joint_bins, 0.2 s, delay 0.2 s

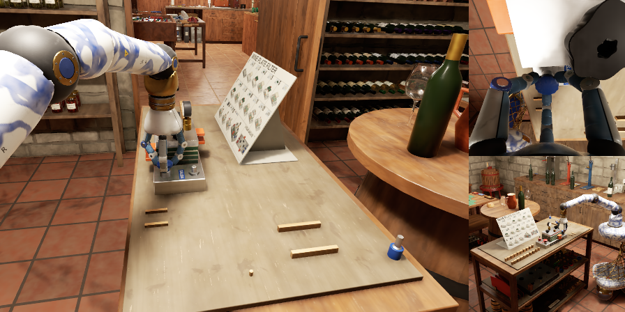R joints -34 55 -5 50 5 74 95, 581 338 88, 0 3 -100, 42 -91 -3, 32, tips 0 -23 146, 21 11 145, -23 13 145. Torso joints 483. Base. Camera 203 -298 479, 62 64 -45, 73 -68 4

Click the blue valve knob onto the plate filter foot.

128 127 128 127 128 130 128 32 128 124 131 134 131 133 123 131 132 129 128 128 128
